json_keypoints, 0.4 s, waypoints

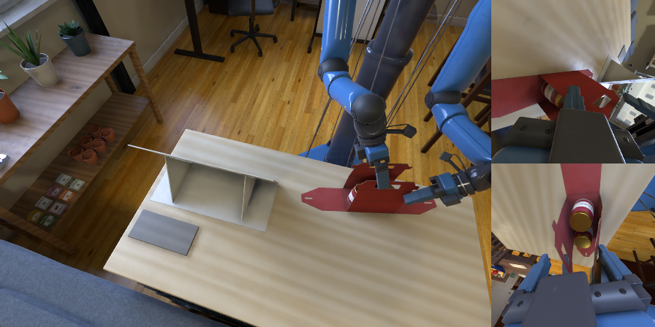R 476 150 177, 2 45 -89, -82 -50 -27, 94. L 465 269 113, 41 -62 -67, 36 -56 74, 0. Base. Camera 1037 71 847, -46 -33 -82, -55 83 -2
{"right": {"points": [473.3, 95.5, 283.6, 522.8, 178.3, 192.2, 429.0, 121.5, 161.1]}, "left": {"points": [415.9, 342.9, 193.0, 469.0, 263.0, 120.2, 461.8, 274.3, 105.3]}, "base": [0.0, 0.0, 0.000]}

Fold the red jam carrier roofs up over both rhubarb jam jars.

{"right": {"points": [498.0, 110.9, 258.7, 509.6, 170.1, 148.6, 446.4, 131.7, 146.1]}, "left": {"points": [416.8, 343.7, 192.3, 470.0, 263.0, 120.3, 462.3, 275.0, 104.4]}, "base": [0.0, 0.4, 0.000]}
